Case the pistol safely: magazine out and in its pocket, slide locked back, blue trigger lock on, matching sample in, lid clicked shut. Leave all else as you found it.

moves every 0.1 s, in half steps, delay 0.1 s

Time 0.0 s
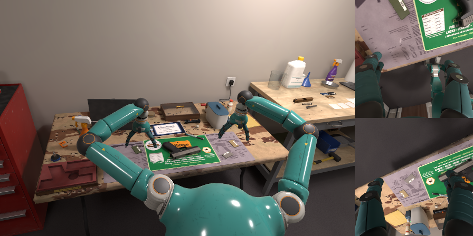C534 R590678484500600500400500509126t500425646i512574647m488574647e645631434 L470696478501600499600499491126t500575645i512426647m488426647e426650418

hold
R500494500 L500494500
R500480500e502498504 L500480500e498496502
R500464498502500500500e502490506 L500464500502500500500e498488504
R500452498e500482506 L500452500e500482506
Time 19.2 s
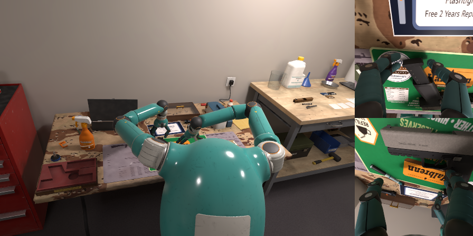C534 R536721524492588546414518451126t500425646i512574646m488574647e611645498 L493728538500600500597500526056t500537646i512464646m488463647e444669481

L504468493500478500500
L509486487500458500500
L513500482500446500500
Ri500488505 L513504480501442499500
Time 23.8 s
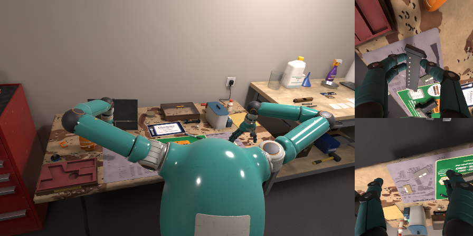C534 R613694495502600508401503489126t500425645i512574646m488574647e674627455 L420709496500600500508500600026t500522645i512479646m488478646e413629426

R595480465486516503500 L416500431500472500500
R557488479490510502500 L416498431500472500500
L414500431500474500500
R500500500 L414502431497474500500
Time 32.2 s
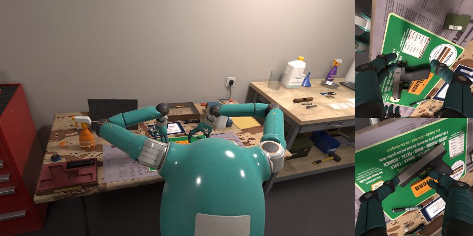C534 R547714511465593494406465507061t500460646i512539646m488538647e637642492 L500712499500600500443500582070t500544644i512458645m488457645e432667471

L595516503501494499500e571502562
L564546502499496499500
L535550500499498499500
L514524499
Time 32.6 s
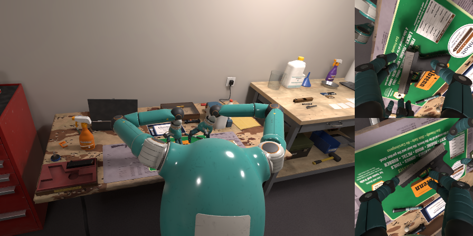C534 R547714511465593494407465507061t500460646i512539646m488538647e637642492 L515719499499600500440500580070t500544644i512458645m488457645e443670481

hold
hold
hold
R494526497 L499528499t500495494i500508489m500508489
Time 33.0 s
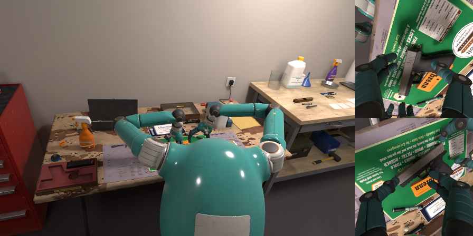C534 R547714511465593494406465507061t500460646i512539646m488538647e637642492 L516720499500600500440500580070t500544644i512458645m488457645e444671481

R487550496 L500552497t500490488i500511485m500512485
R487554496e481524509 L500556497500502500500t500489486i500510487m500511487
R493544499 L501544499t500491490i500510494m500510494
R497536500 L501534499i500508498m500508498
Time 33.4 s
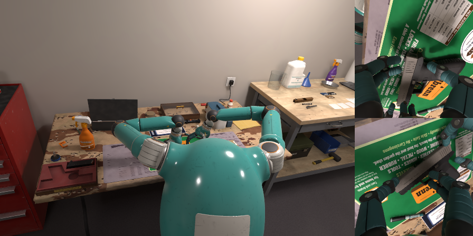C534 R545724511465593494406465507061t500460646i512539646m488538647e634647494 L516731498500600500441500580044t500532631i512471631m488471631e444676479

R501532499 L501526499t500497499i500505500m500505500
R500516500 L500518500t500498503i500502499m500502499
Lt500503507i500501499m500502499
L501504501t500501504i500504499m500505499
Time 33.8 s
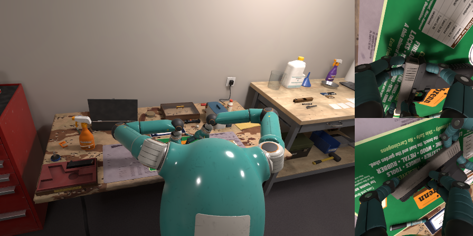C534 R545728510465593494407465507061t500460646i512539646m488538647e634649494 L516735498500600500440500580039t500531632i512475630m488474630e443678478

Lt500498499i500504499m500506499
Lt500495496
Lt500494496i500503500
Lt500494496i500503500m500505499
Lm500506499
Lt500494496i500503499
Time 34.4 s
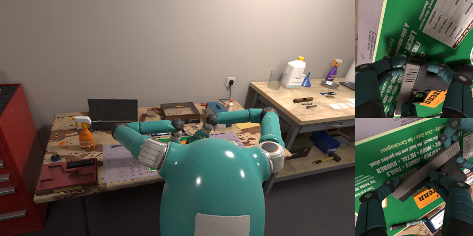C534 R545728510465593494407465507061t500460646i512539646m488538647e634649494 L516735498500600500441500580036t500530631i512479630m488476630e444679478

Lt500493496m500507499
Li500492499
Li500490500
Li500484504
Li500484503
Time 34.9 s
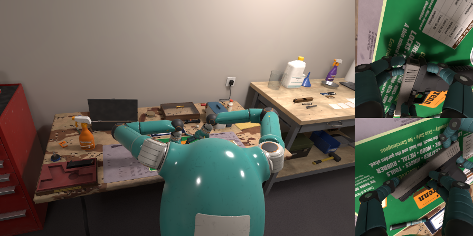C534 R545728510465593494407465507061t500460646i512539646m488538647e634649494 L516735498500600500440500580038t500530630i512472630m488476631e443679478

Li500488503m500508498
Li500491503
Li500494503
Li500495503
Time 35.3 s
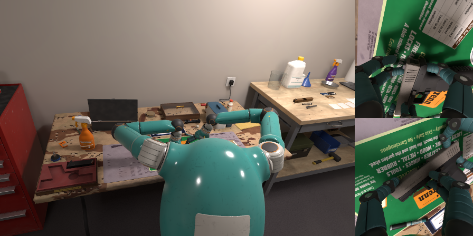C534 R545728510465593494407465507061t500460646i512539646m488538647e634649494 L516735498500600500440500580046t500530630i512457634m488476631e444679478

Li500494503
hold
hold
R499502504 L500498500500508500500
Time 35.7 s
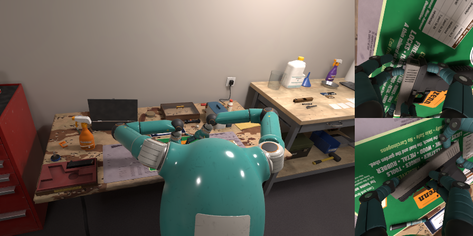C534 R545728510465593494407465507061t500460646i512539646m488538647e634649494 L516735498500600500440500580049t500530630i512451638m488476631e444679478

R496502507 L499498499500514500500
R493500507 L503500497500516500500
R491500510 L507500493500516500500
R489500509 L507500490500520500500i500494502
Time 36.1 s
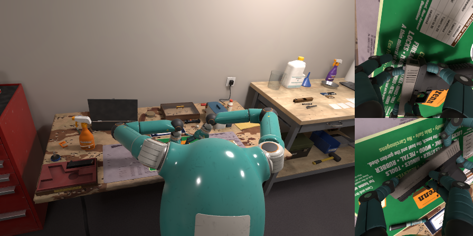C534 R544728511465594493406466508063t500458646i512539646m488538647e632650495 L516735498500600500447500584050t500531630i512451638m488477631e443678478

R488500508501498501500 L507500487500528500500m500506498
R485500508503496503500t500504500 L505500486499534499500i500494502m500504498
R483500509503496503500t500506500 L505500483497538500500t500490496i500494501
R482500508503496503500t500508500 L506502481497544500500t500488496i500494502m500501499
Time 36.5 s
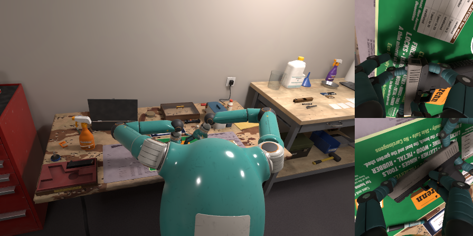C534 R542728511466594493406466507067t500455645i512539646m488538647e630650495 L515735498500600501456499590054t500534631i512444640m488482631e442677478

R480502506503494503500t500509500 L506502481496548502500i500494501m500499499
R479502508t500511500 L506504481494552500500
R479502508504494504500t500512500 L508506480493556502500i500494501
R479500511t500513499 L508506480492556500500i500495501
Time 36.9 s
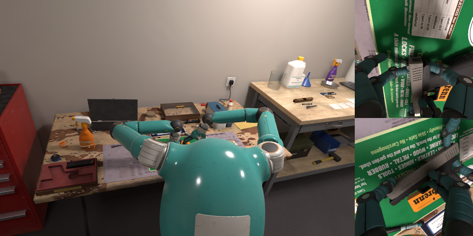C534 R539728510467594492406468507068t500454645i512539646m488538647e627650496 L514734497500600504475496597057t500535632i512438641m488483631e441676477

R479500511505494507500t500515499 L510506480492556500500i500495501
R478500512505492507500t500516499 L512508478492554500500i500496501
R479500514t500517499 L513508480492552500500i500498501
R478500515t500518499 L515506478490554502500i500502501
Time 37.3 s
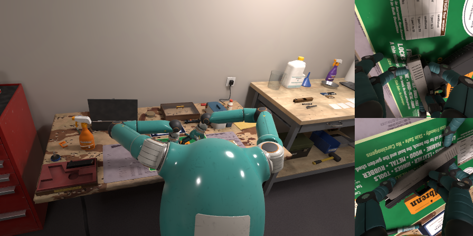C534 R537728509467594491405468505068t500454645i512539646m488538647e625651497 L512734497500600504495496600062t500536632i512430641m488482631e439675476

R478500515506492505500t500519499 L516506477490556502500
R479498516t500521499 L519506477493556502500i500506500
Rt500522499 L520506475493556502500i500507500
Rt500513500i500495500m500495500 L522506476493550502500i500508500
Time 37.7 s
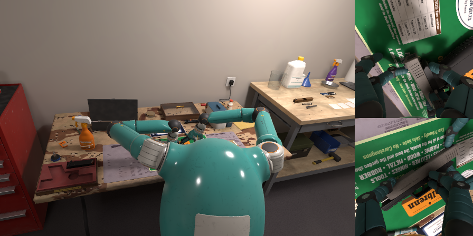C534 R536728508469594490405469505068t500454645i512539646m488538647e624651497 L511734497500600503508497600063t500536632i512430641m488481632e439674476

Rt500518498i500488499m500488498 Li500510501
Rt500514499i500491499m500491499 Li500509501
Rt500510500i500498500m500496500 Li500507502
R490500520506494505500
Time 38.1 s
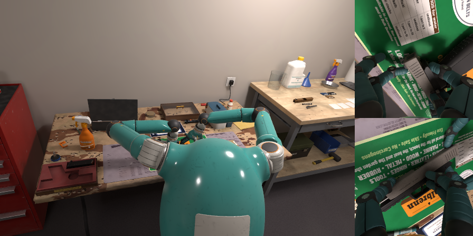C534 R535728508468594490405468505062t500452645i512530646m488533646e624651497 L511734497501600503513497599061t500537632i512437641m488481632e438674476

R488502522504500496500e473490505
R487506523502504486500
R490508523505500488500i500502500m500502500
R494508521t500516499m500502501 Li500494501
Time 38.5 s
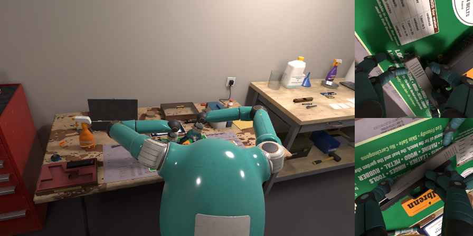C534 R534728509474596490404475509066t500448646i512531646m488531644e619648498 L511734497501600503513497599061t500538632i512438641m488482632e438674476

Rt500517499i500502501m500502502
Rt500518499i500501501m500501502 Li500493500
Rt500519499i500500501m500500502 L522508474493542502500i500491499
Rt500520499i500499501m500499502 L519508477493554502500i500489498e513494512
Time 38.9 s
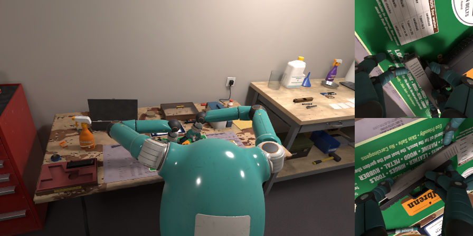C534 R534728509474596490404475509066t500449645i512531645m488531644e619649498 L511734497501600503513497599062t500538632i512435642m488482632e438674476

Ri500499500 L516506480492566503500i500491498
Rt500521498i500499500m500499501 L515506481493572505500i500505501
Ri500499500 L516506480493574505500i500508501
Rt500518499m500499502 L516504482492572506500
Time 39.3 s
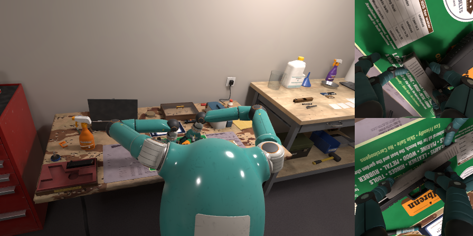C534 R534728508473596490404474512062t500450645i512530646m488529643e619648498 L510734499502600503527496596067t500538632i512428641m488481632e437672476

Rt500513500i500502501m500502504 L515504487493570505500i500510501
R501500501500500500500m500503504 L501500496501494499500i500506501
R501502501500498500500 L504500487i500501500
Rt500510499i500503500m500503501
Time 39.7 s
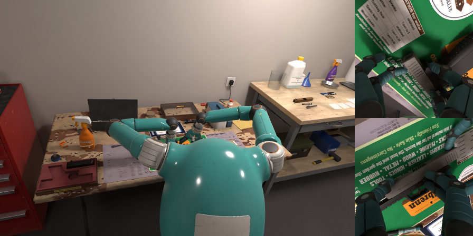C534 R534728508471595491405473517057t500457646i512531646m488532646e620648498 L510734500503600502519497598057t500531631i512437641m488478632e437672475

Rt500509499i500502500 Li500495501
Rt500510499i500501500m500500501 Li500494501m500505498
Rt500507499i500502500m500501501 L503502494501512501500i500494500
Rt500505500i500503500m500502501 L503502494501504501500i500495500
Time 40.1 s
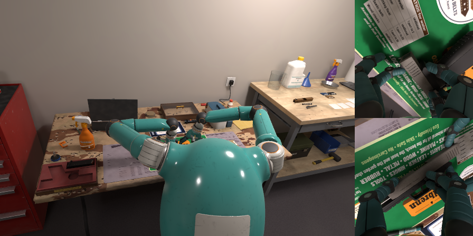C534 R534728508472596491405474515057t500459645i512533646m488533645e620648498 L510734500502600503524497597058t500531631i512434642m488477632e437672475

Rt500504500m500503501 L504502496500496500500i500497500
Rt500503500i500503500 L504502498500492500500i500501500
Rt500502500m500504501 L504502498500494500500
Ri500502500 L503502497500498500500i500506500
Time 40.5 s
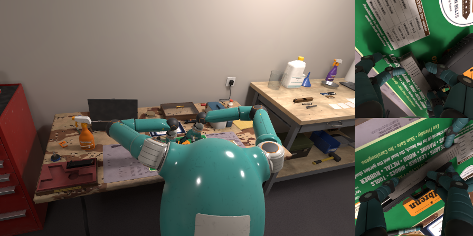C534 R534728508472596491404474514058t500459646i512536646m488534645e620648498 L510734500501600503517497598058t500529630i512430642m488478631e438673476

Li500507500m500503499
Rt500502500m500504501 Lt500494497i500508500
Ri500501500 Li500509500
Rt500501500i500502500m500504501 Lt500510506i500518505m500501499
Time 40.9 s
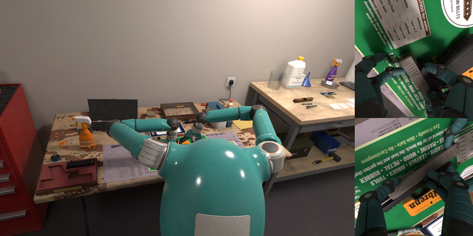C534 R534728508473596491404474513060t500459646i512537646m488534645e620648498 L510734500501600503516497599055t500529630i512436641m488478631e438673476

Rt500499499i500504500m500507501 Li500524498
Rt500496500i500507501m500509501 Li500522496
Rt500495500i500507501m500509501
R500502500t500495500i500505500m500507500 Lt500502501i500503502m500501500
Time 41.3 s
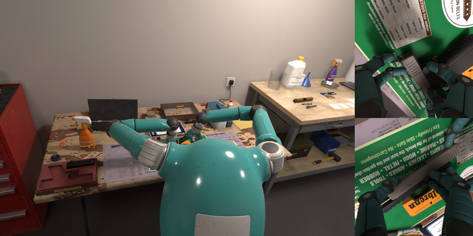C534 R534728508473596491404474513066t500457645i512541646m488540646e619649498 L510734500501600504516496599048t500534634i512458640m488479630e438672475

Rt500497500m500505500 Lt500499499i500502503m500503499
R500498500t500499500m500502500 Lt500498499i500503503
R500490500 Lt500501500i500502501m500502499
R501482501m500499500 L501496501t500502501i500500501m500501500
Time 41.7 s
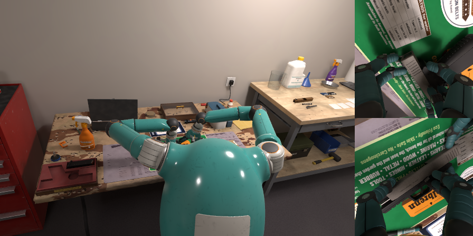C534 R534728508473596490404474513076t500453646i512545647m488546647e619648498 L510733500502600505516495599043t500532634i512463642m488480630e437672475

R501476501 L501468501t500503501i500498500
R506470503 L501442501t500502500i500499499
R514462508 L500432500t500500498i500500497m500496502
R522456512 L499446499t500502499i500502494m500484506
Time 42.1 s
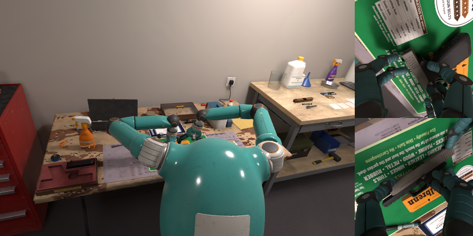C534 R534723508473596490404474513076t500453646i512546647m488546647e621646497 L510727500502600504517496598046t500535635i512462642m488480630e437669476

R525454512e524470492 L500472500
R520464510 L500494500
R512482505
hold
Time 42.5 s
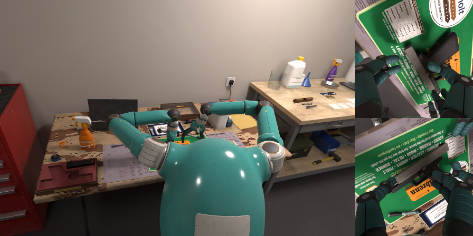C534 R539713511473596491404474513076t500453646i512546647m488546647e626640496 L510719500501600503517497598054t500536634i512464636m488465636e437665477

hold
hold
Lt500504504i500496503m500495503
Lt500514510i500484509m500484509
Lt500527512i500474511m500474511
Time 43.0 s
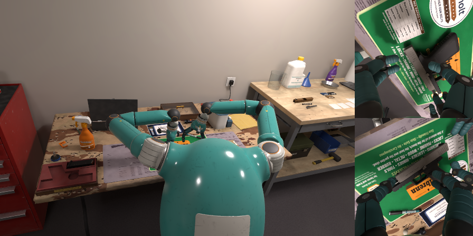C534 R540713511473596490404474513076t500453646i512546647m488546647e626640496 L510719500501600503517497598066t500542639i512458640m488458640e437665477

Lt500530508i500470507m500470507
Li500481503m500481503
Lt500510500i500489500m500488500
Lt500506499i500495499m500495499
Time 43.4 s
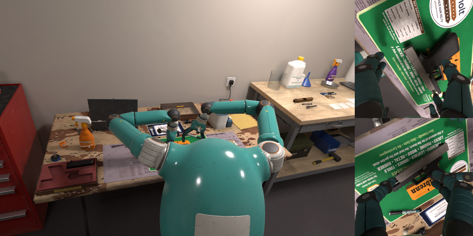C534 R540713511473596490404474513076t500453646i512546647m488546647e626640496 L510719500501600503517497598126t500571646i512429647m488428647e437665477

hold
R504498498 L500496500t500498500i500503500m500503500
R535488491500498497500 L490474499500492500500t500488500i500512500m500511500
R573476483503498494500 L474452498500480500500i500512500m500511500
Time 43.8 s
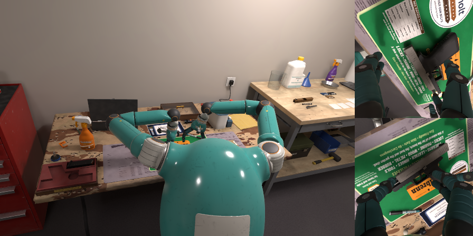C534 R543712510474596490404475512076t500453646i512546647m488546647e628639495 L509717500501600503515497599121t500570647i512432647m488431647e437664477

R595470476502496491500e576466467 L452460496500462500500t500491499i500511499m500510499e462462470
R601472473504496490500e576466461 L432484494500446500500t500493499i500511499m500510499
R601474473504496490500e577474454 L421498495499440499500i500511500m500511500
R599474475502496491500e577476449 L419500493499438499500t500494500i500513500m500512500
